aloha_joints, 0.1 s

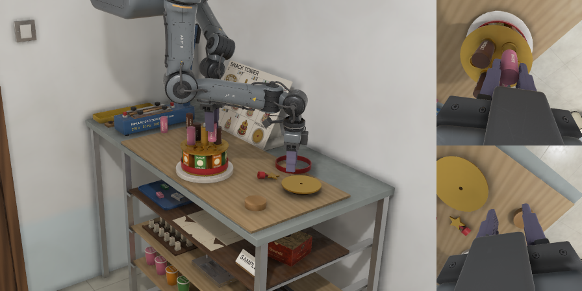R joints -7 -6 24 93 25 -84 -3, 333 -398 156, 0 0 -100, -73 -68 0, 42. L joints 64 -7 -120 88 -63 -25 127, 250 -67 202, 0 0 -100, -86 -52 0, 29. Torso joints 787. Base. Camera -849 -1689 935, 53 76 -38, 82 -57 1
[1.123, -0.121, -2.087, 1.542, -1.096, -0.432, 2.217, 0.31, -0.119, -0.101, 0.420, 1.629, 0.442, -1.471, -0.045, 0.44, 0.787, 0.000, 0.000, 0.000]

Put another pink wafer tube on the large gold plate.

[1.098, -0.136, -2.131, 1.483, -1.038, -0.428, 2.179, 0.29, -0.119, -0.102, 0.421, 1.628, 0.442, -1.470, -0.045, 0.44, 0.787, 0.000, 0.000, 0.000]
